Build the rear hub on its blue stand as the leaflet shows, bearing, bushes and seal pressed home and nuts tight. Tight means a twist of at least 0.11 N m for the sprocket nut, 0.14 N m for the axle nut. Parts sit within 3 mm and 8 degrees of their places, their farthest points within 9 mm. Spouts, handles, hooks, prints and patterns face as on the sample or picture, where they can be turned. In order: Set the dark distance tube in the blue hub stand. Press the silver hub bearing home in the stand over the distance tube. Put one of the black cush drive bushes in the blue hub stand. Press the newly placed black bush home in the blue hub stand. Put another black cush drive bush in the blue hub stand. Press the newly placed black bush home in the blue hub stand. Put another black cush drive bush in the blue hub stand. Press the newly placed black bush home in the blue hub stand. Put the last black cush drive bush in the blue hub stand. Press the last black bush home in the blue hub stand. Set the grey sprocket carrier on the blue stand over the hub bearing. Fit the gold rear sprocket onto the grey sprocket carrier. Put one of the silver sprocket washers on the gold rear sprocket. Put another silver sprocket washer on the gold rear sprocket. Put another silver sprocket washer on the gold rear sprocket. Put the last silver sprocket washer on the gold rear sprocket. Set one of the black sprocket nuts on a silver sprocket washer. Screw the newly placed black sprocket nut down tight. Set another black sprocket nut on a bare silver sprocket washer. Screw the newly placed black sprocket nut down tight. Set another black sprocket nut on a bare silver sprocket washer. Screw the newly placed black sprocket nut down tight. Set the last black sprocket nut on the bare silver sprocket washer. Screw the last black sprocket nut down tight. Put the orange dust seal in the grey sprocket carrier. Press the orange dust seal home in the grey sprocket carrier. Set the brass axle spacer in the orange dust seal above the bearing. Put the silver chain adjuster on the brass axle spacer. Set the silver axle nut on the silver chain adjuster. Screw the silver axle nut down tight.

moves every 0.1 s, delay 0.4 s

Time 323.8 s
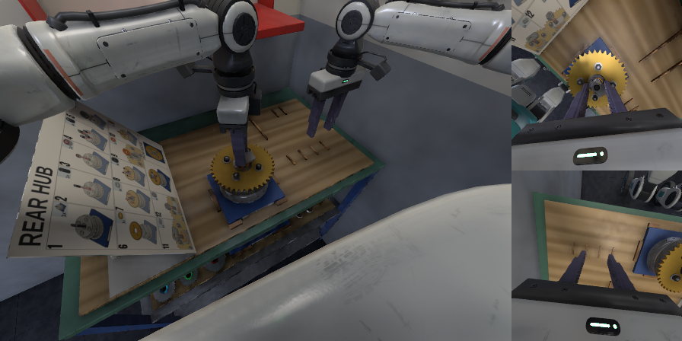C552 R548592358500600500412500453053e606525310 L492587328500600500485500599039e437521277 E476552

L500500500499446500500
L500500500500446500500
L500500500500446500500e500493498
L500500500500446500500
L500500500500446500500
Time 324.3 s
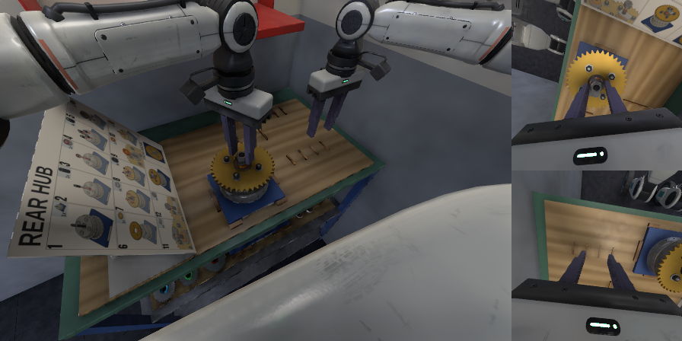C552 R548592358500600500412500453053e606525310 L492587328500600500407500537039e438518277 E476552

L501500500500445500500e501494498
L500500500500445500500
L500500500500447500500
L500500500500452500500e502493498
L500500500500459500500
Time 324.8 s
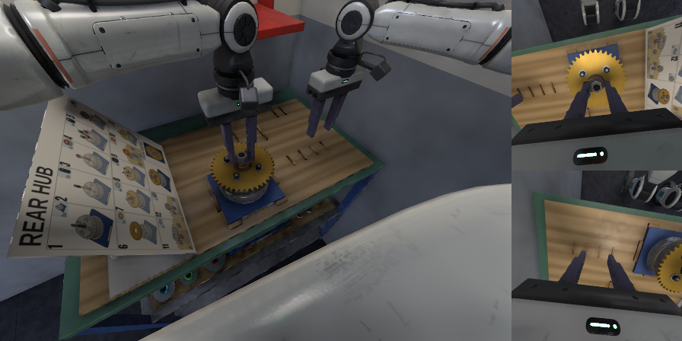C552 R548592358500600500412500453053e606525310 L492587328500600500421500438039e438515276 E476552

L500500500500475500500
L500500500
hold
L500499500500500500461
hold
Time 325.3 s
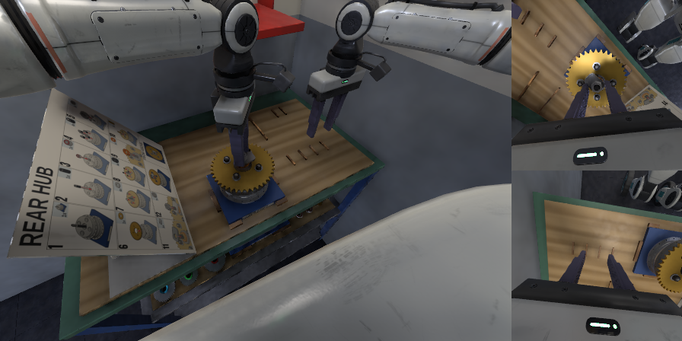C552 R548592358500600500412500453053e606525310 L492587328500600500489500401039e439513276 E476552

L500500500
hold
hold
hold
hold
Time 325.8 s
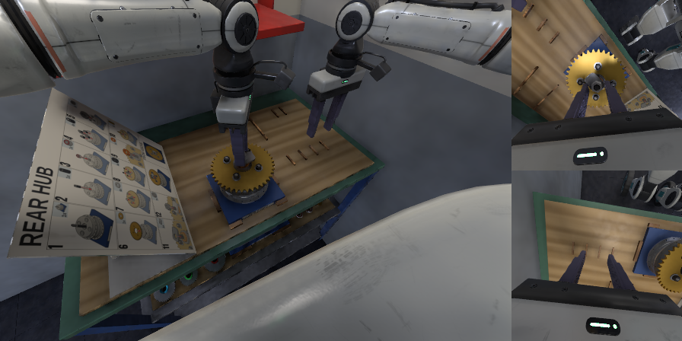C552 R548592358500600500412500453053e606525310 L492587328500600500491500400026e439512276 E476552

hold
L500501500500518500500
L500501500500537500500e498503500
L500501500500547500500
L500501500500552500500
L500501500500554499500e496506501
L500501500500554500500
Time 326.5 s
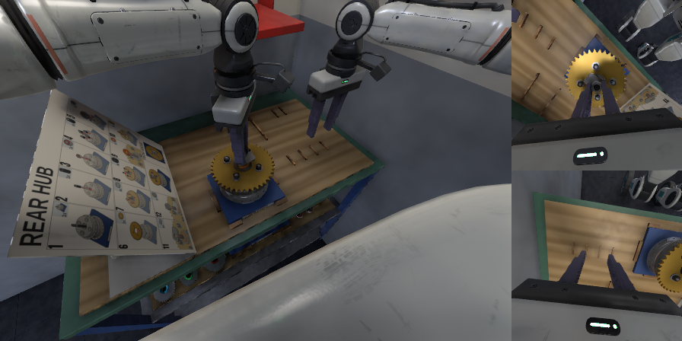C552 R548592358500600500412500453053e606525310 L492587328500600500464500407023e439513276 E476552

L500501500500554500500
L500501500500554500500e498506501
L500501500500555500500
L500501500500555500500
L500501500500554500500e500503501
